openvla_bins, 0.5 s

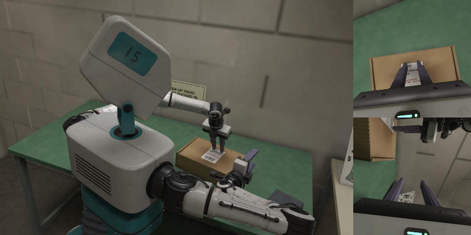R 319 171 1213, 57 -33 75, 7 -89 -44, 58. L 207 153 1446, 15 71 69, 82 30 -48, 33. Camera 901, 5 -88 -47

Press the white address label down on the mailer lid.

128 128 128 128 128 128 116 120 123 113 128 128 128 66
